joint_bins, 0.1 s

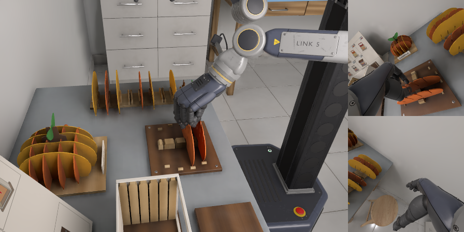R joints -47 41 46 110 -28 -98 -16, 501 -137 252, 0 0 -100, 100 0 0, 96, tips 15 -12 123, 21 106 124, 4 106 125, -13 107 122, -28 104 102. L joints 93 55 -112 109 22 -55 49, 435 324 86, 3 -1 -100, -98 -22 -2, 2, tips 15 -34 124, 16 -59 126, 6 -44 71, -10 -40 63, -22 -40 57. Torso joints 616. Base. Camera 530 898 539, -8 -80 -60, -100 8 3

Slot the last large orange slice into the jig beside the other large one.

128 128 128 128 128 128 128 255 128 128 128 128 128 128 128 128 128 128 128 128 128 128 128 125 130 133 132 132 122 128 6 128 128 128 128 128 128 128 128 128 128 128 129 128 128 128 128 128 128 128
